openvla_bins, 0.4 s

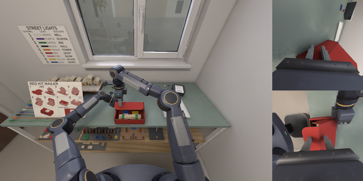R -105 81 638, 0 83 55, 1 -55 83, 44. L -107 137 821, 82 44 37, 57 -62 -53, 25. Base. Head 0 40. Camera 1411, 0 -76 -65

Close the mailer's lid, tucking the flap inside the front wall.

128 157 134 177 128 128 102 128 129 127 128 128 128 58 128 128 128 128 128
